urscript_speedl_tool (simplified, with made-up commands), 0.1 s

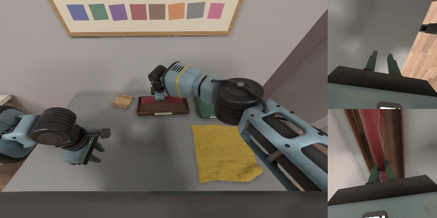R -24 462 482, -1 96 29, 6 29 -96, 16. L -253 438 146, 5 100 0, 0 0 -100, 30. Base. Head 0 49. Camera 548, 0 75 66, 100 0 0

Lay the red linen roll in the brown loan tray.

right: speedl(in_tool([0.000, 0.000, 0.000, 0.00, 0.00, 0.00]), a=5)
right: rq_move(237)
left: speedl(in_tool([0.000, 0.000, 0.000, 0.00, 0.00, 0.00]), a=5)
left: rq_move(186)
set_base([0.030, -0.029, 0.00])
set_head([0.00, 0.00])
